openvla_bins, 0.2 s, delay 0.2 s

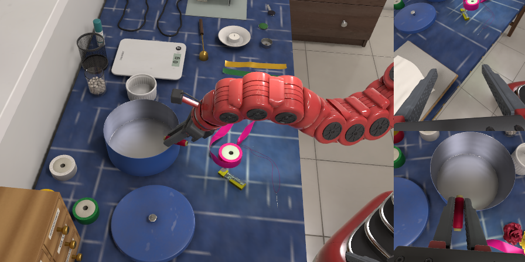R -64 18 1036, -56 34 76, 33 -75 58, 16. L 273 274 824, -48 -6 87, 79 -46 41, 80. Camera 944, 3 -62 -79

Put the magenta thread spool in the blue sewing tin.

118 123 132 127 129 128 0 128 128 128 128 128 128 255
